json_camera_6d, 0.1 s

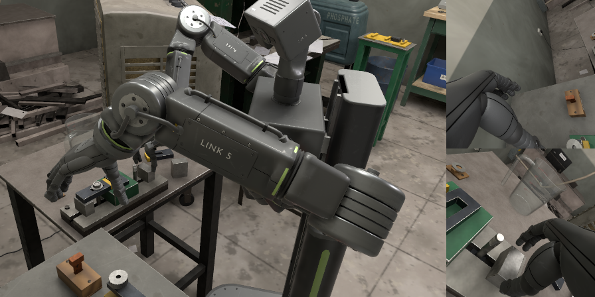R -234 47 1199, -8 85 52, -77 -38 51, 54, tips 12 6 105, 20 73 106, 5 72 105, -9 36 47, -18 34 43. L -202 70 612, -8 85 52, 98 15 -10, 81, tips 13 10 103, 18 -89 104, 3 -90 105, -11 -90 102, -24 -88 86. Base. Camera 1548, 8 -85 -52
{"right": {"position": [-0.234, 0.047, 1.199], "rotation": [-0.631, 0.364, -0.685, -0.772, -0.384, 0.507], "gripper": 0.054, "thumb": [0.012, 0.006, 0.105], "index": [0.020, 0.073, 0.106], "middle": [0.005, 0.072, 0.105], "ring": [-0.009, 0.036, 0.047], "little": [-0.018, 0.034, 0.043]}, "left": {"position": [-0.202, 0.070, 0.612], "rotation": [0.169, -0.507, 0.845, 0.982, 0.155, -0.104], "gripper": 0.081, "thumb": [0.013, 0.010, 0.103], "index": [0.018, -0.089, 0.104], "middle": [0.003, -0.090, 0.105], "ring": [-0.011, -0.090, 0.102], "little": [-0.024, -0.088, 0.086]}, "base": [0.000, 0.000, 0.000]}

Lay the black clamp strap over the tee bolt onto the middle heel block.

{"right": {"position": [-0.233, 0.039, 1.194], "rotation": [-0.632, 0.365, -0.684, -0.771, -0.384, 0.507], "gripper": 0.055, "thumb": [0.012, 0.005, 0.105], "index": [0.020, 0.073, 0.106], "middle": [0.005, 0.073, 0.105], "ring": [-0.009, 0.036, 0.051], "little": [-0.018, 0.033, 0.048]}, "left": {"position": [-0.202, 0.070, 0.612], "rotation": [0.169, -0.507, 0.845, 0.983, 0.154, -0.104], "gripper": 0.081, "thumb": [0.013, 0.010, 0.103], "index": [0.018, -0.089, 0.104], "middle": [0.003, -0.090, 0.105], "ring": [-0.011, -0.090, 0.102], "little": [-0.024, -0.088, 0.086]}, "base": [0.000, 0.000, 0.000]}
